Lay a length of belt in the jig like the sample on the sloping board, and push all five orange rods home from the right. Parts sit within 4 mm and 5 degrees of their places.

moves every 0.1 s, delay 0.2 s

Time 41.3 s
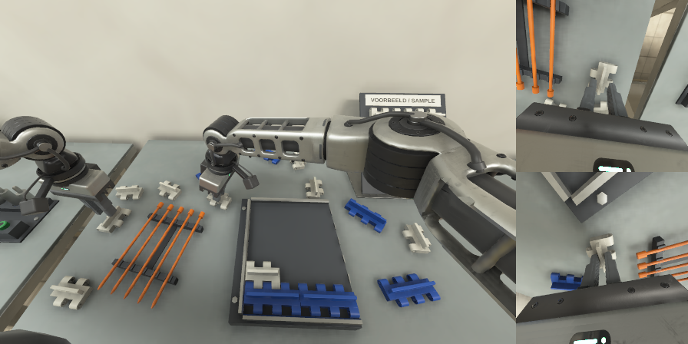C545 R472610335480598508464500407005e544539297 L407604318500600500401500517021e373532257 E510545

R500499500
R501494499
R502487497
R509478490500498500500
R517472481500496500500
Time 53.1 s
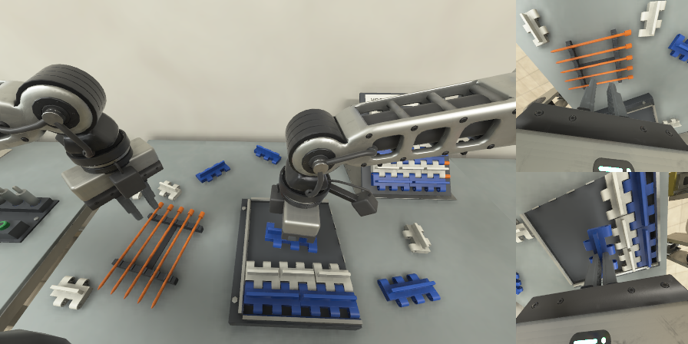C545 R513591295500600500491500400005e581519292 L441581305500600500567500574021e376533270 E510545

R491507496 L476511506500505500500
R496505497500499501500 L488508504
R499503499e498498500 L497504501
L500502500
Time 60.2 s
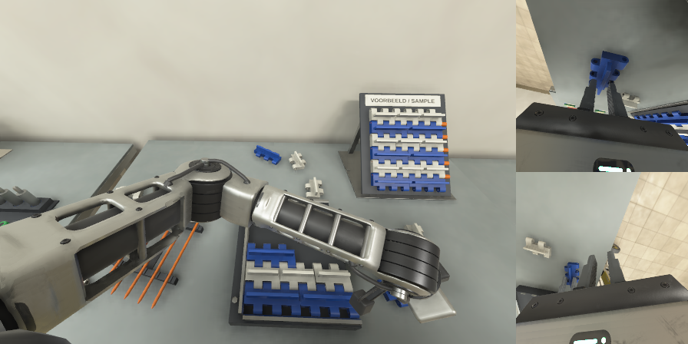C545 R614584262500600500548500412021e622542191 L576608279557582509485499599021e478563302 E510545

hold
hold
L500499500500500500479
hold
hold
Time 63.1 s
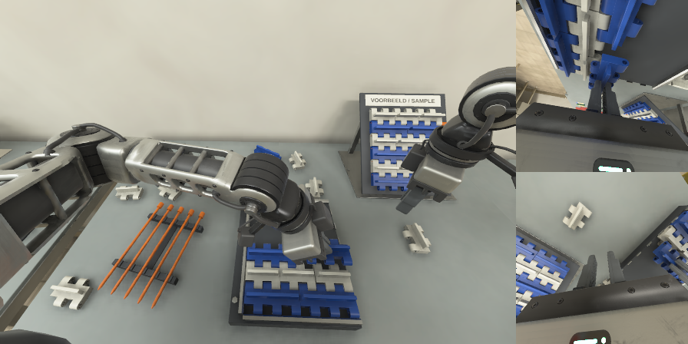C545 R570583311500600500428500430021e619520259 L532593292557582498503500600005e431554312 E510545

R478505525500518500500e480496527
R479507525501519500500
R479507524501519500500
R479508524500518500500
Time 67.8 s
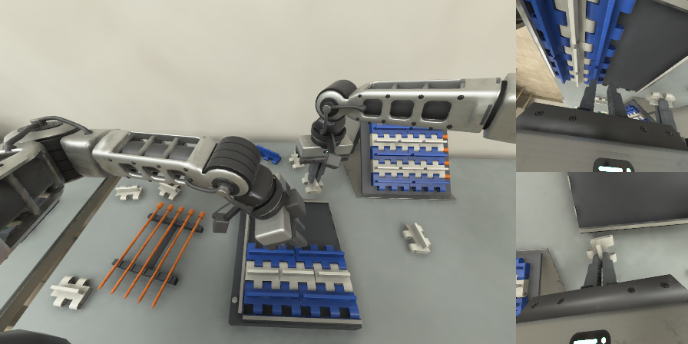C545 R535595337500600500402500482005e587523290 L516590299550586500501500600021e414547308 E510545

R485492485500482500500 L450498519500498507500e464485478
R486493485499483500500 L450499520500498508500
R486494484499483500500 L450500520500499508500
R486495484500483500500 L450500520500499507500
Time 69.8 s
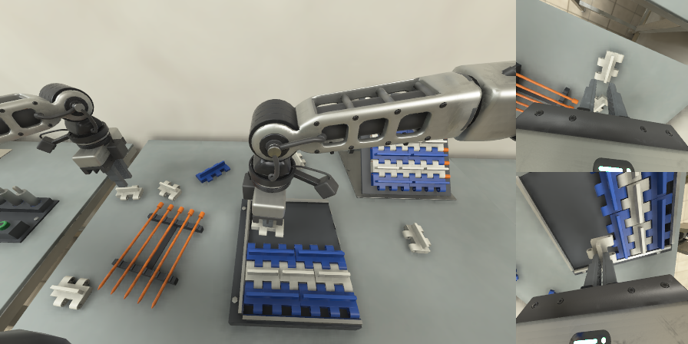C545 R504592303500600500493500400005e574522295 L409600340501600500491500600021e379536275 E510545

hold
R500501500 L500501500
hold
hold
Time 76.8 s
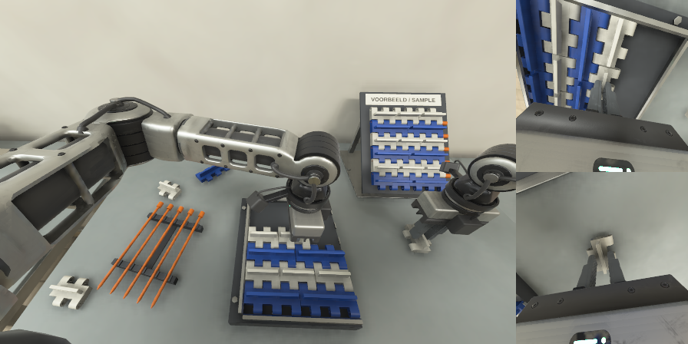C545 R595609306500600500600500493021e626530246 L519601302499600499503501600005e449545315 E510545

hold
hold
hold
R500500500500500500479 L500501500500500500516
hold
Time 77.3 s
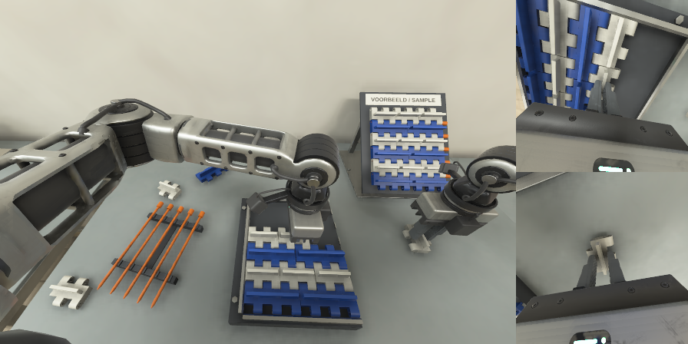C545 R595609306500600500600500493021e626530246 L519602302499600500503500600005e449545315 E510545

hold
hold
R500497500 L500498500
R499491500 L500495500
R495483500500503500500 L499489500
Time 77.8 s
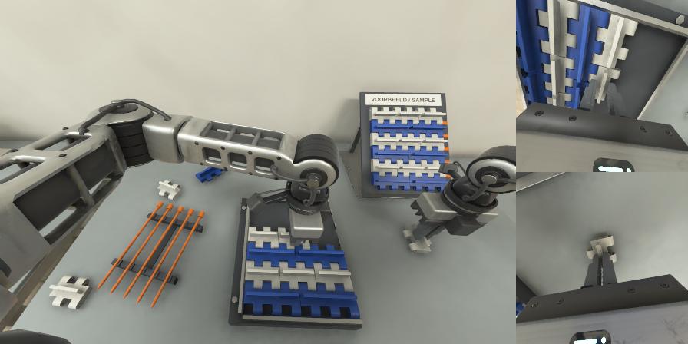C545 R595609306500600500600500493005e626530246 L519602302499600500503500600021e449545315 E510545

R489475499500508500500 L498484501
R484473499500513500500 L495481506500498500500
R479477498500516500500 L489482513500495500500
R476482498500517500500 L482485520500493500500
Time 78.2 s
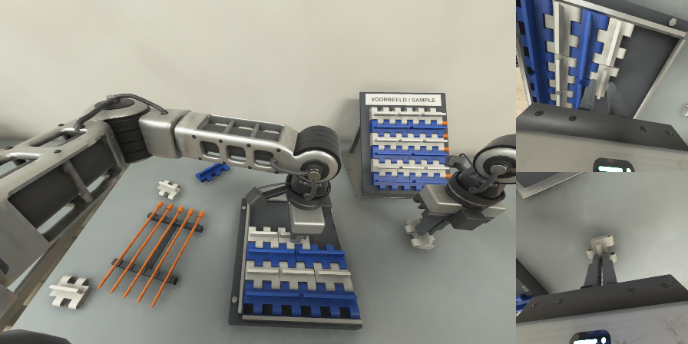C545 R591601306500600500599500485005e626528246 L519597302500600500502500600021e448542316 E510545

R476485498500518500500 L476488525500491500500
R476488498500518501500 L474491528500490500500
R476491498500518501500 L473494529500489500500
R477493498500518500500e493492515 L473496530500489500500
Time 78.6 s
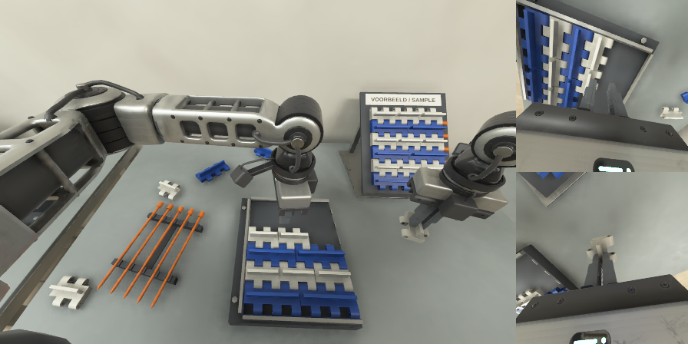C545 R581593305500600500591500459005e625526250 L510590312500600500490500600021e437539316 E510545

R476494498500518500500 L473497530500489500500
R476495498500518500500 L473499530500489500500
R476496498500518501500 L473500530501489500500
R477496499500518501500 L473501530501489500500
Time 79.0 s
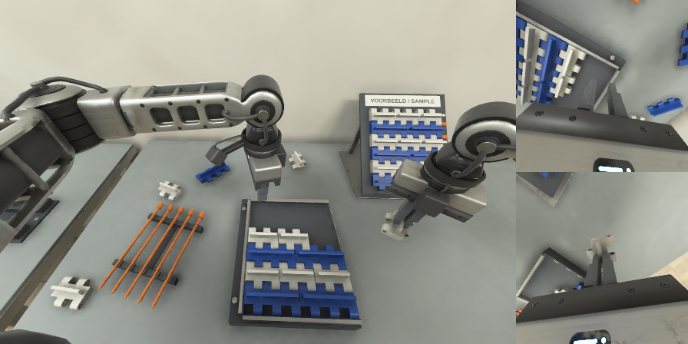C545 R570591304500600500577500436005e622524256 L498590325500600499474501596021e426538314 E510545

R476497498500518500500 L472502529500489501500
R476498498500518500500 L472503529500489501500
R477498498500518500500 L473504530500489500500
R477499498500518501500 L474506529501489500500
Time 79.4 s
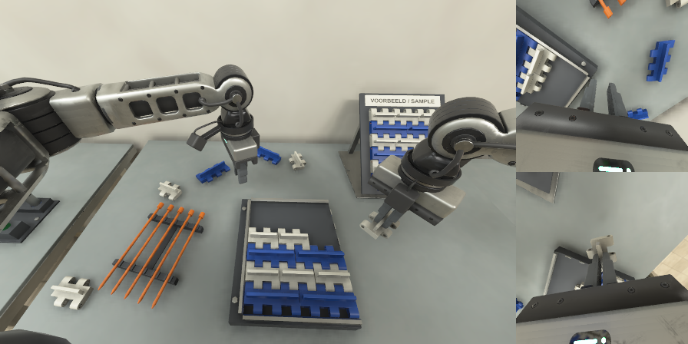C545 R560589303500600500556500417005e618523263 L486590338500600499458500591021e418538311 E510545

R476500498500518501500e486495517 L473508529501490500500
R476502498500518500500 L474511528500490500500
R476502499500518500500 L475513527500490500500
R477504499500517500500 L478515524500491500500
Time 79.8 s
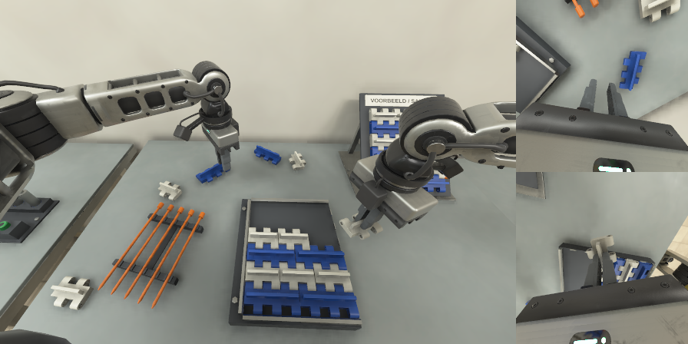C545 R549589302500600500531500405005e612521271 L474593351500600500443500582021e415539309 E510545

R479505498500516500500 L482517519501493500500
R482507498500514501500 L488517513501495500500
R486509499500511501500 L493514507
R491508500500507500500 L498510503
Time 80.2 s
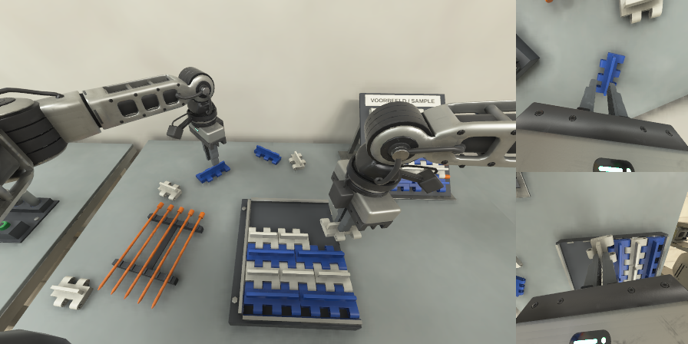C545 R540591301500600500507500400005e605521278 L465600360500600500433500575021e414542309 E510545

R496505500500503500500 L500506501
R499503500 L500503500
hold
hold
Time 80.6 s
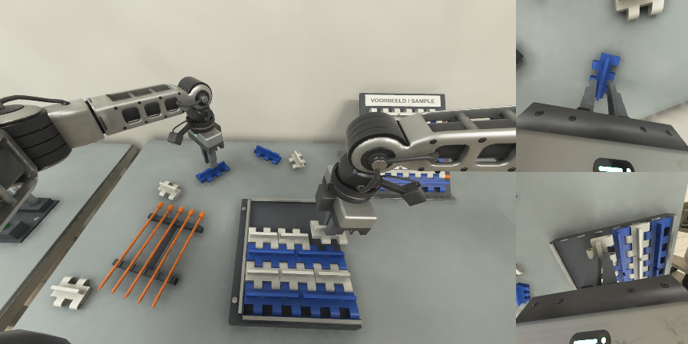C545 R536594301500600500498500400005e603523280 L464604362500600500433500574021e415543309 E510545

L500500500500499500500
hold
hold
R500505500500501499500 L500502501
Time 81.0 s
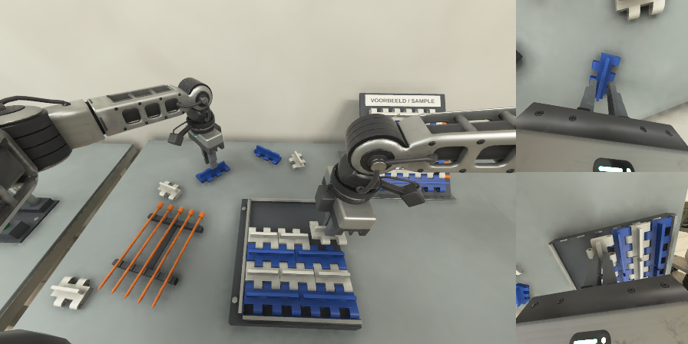C545 R536594301500600500498500400005e603523280 L464604362500600500432500573021e415543309 E510545

R500509499 L500505501500500501500
R500510499 L500507500
R500509500 L501506500
R500508500 L500506500
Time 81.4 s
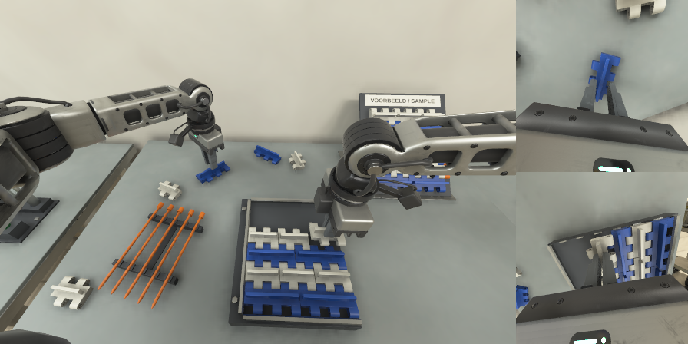C545 R536597301501600500497500400005e603524280 L464606362499600500432500573021e415544309 E510545

R500507500 L500506500
R499505500 L500505500
R499504500 L500504500
R500505500 L499504500
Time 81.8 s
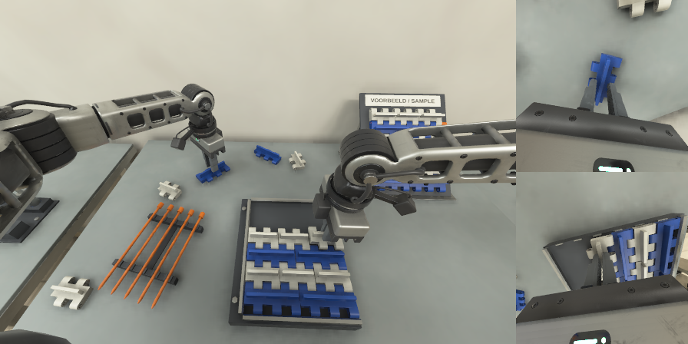C545 R536600301500600500497500400005e602526281 L464608362499600500432500573021e416545309 E510545

R500505500 L500504500
R500505500
R501504500e500498500 L500502500
hold
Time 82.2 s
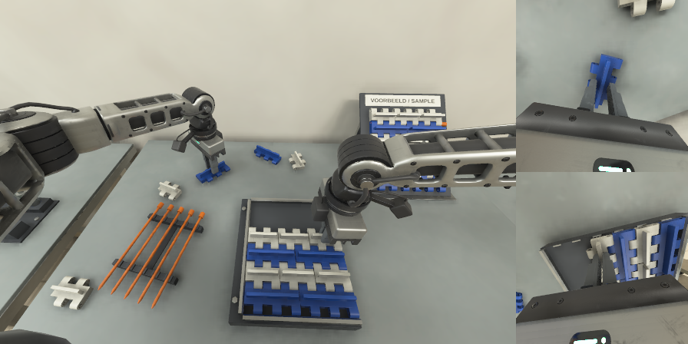C545 R536602301501600500497500400005e602527281 L464610362499600500432500573021e416545309 E510545

hold
hold
R500501500500500500516 L500499500500500500479
hold
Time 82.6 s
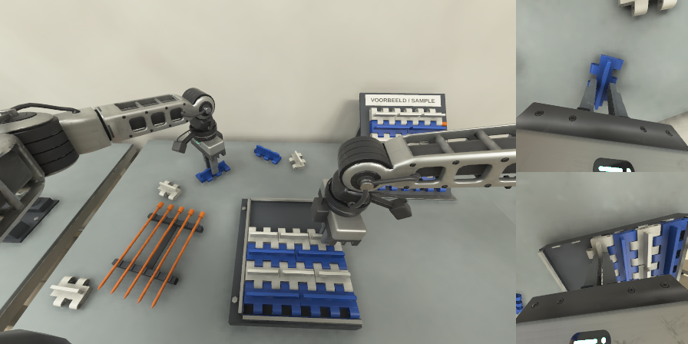C545 R536602301500600500497500400005e602526281 L464610362499600500432500573021e416545309 E510545

L500500500
hold
R500498500 L500499500
R500493500 L501495500
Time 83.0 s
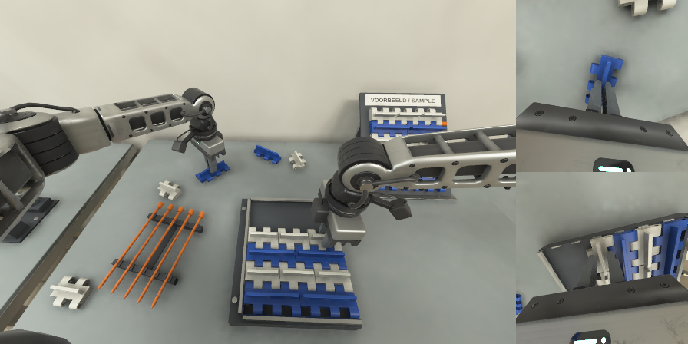C545 R536603301500600500497500400021e602526281 L464610362499600500432500573005e416545309 E510545

R500487501 L502489499
R501477507500502501500 L505481495500502500500
R502470515500505502500 L510474490500505500500
R504471529501510505500 L519471484500509500500
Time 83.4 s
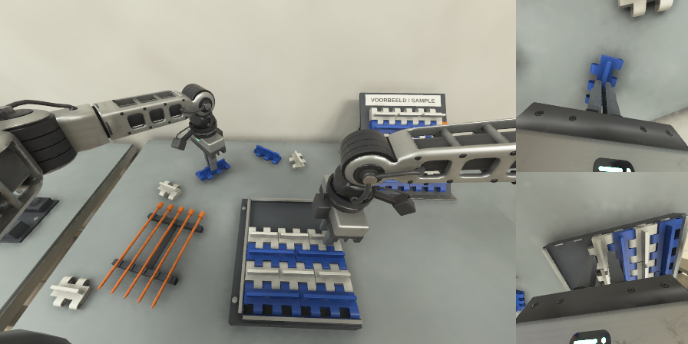C545 R536597302500600500496500400021e603524280 L465605361499600500433499574005e415543309 E510545

R505476542501514507500 L527473478499512500500
R507482549501516508500 L532478474499514500500e507488504
R508487551502516508500 L533482472499515500500
R507491552503516508500 L534485471500515500500
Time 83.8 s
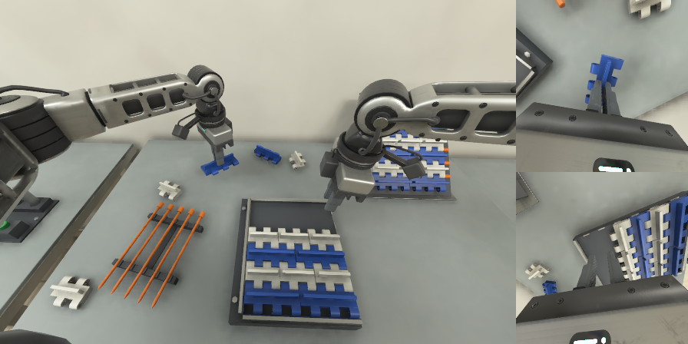C545 R538586319490600502476500403021e604521279 L476594352499600500447500585005e417539310 E510545

R507494553504516508500 L535488471500515500500
R508497553504516508500 L535491471499516500500
R508499553505517507500e487504510 L535492470499516500500
R508501553505517507500 L536494470500516500500
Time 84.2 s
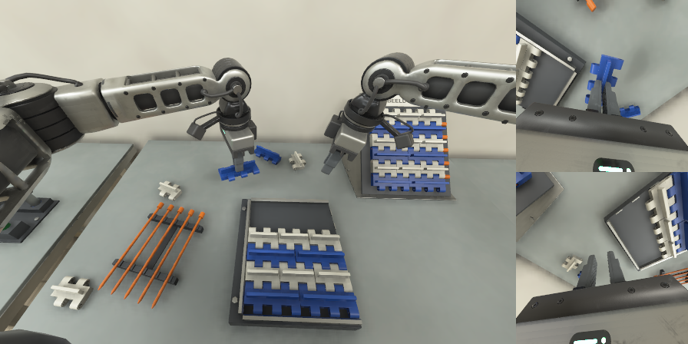C545 R542583343480597510453499412021e600524283 L491588339499600500468500595005e424537313 E510545

R508503553506516506500 L536495470500516500500
R508507551506516506500 L536496470500516500500
R507511547506515505500 L536498470499516499500
R505514535505511503500 L536500469499516499500
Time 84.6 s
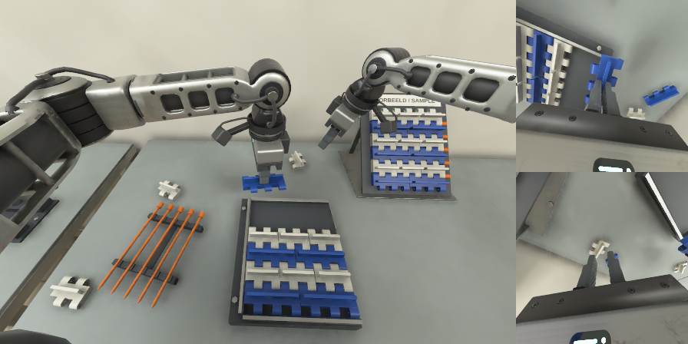C545 R546584366474594523433499426021e592528288 L507586326499600500493500600005e436536316 E510545

R503514523504507502500 L535501470500516500500
R501511512 L532502472500515500500
R500506504501501500500 L529504476500512500500
R499502500 L522506482500509500500
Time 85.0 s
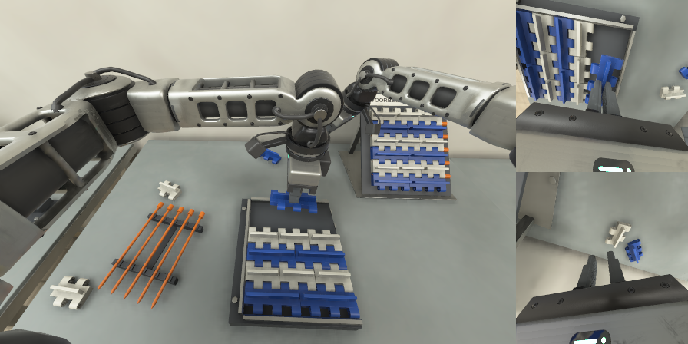C545 R547589377473591531424500435021e585533292 L522586313499600500517500599005e451536316 E510545

R500501500 L515507488500507499500
L508506493
L502503498500501500500
L500501500
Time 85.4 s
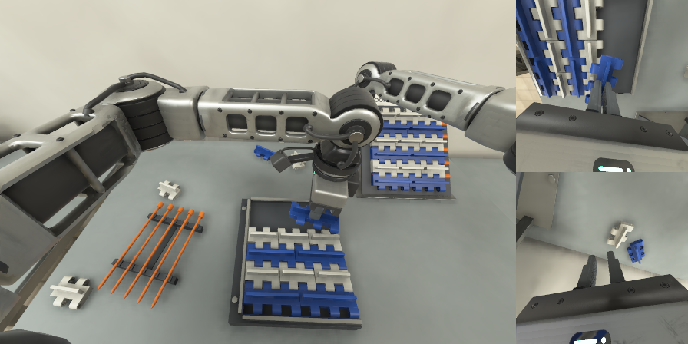C545 R547590377474591531424500435021e585533292 L529589307499600500527500596005e458537315 E510545

hold
hold
L500500500 B500500505
B500500518
R499500500 B500500536
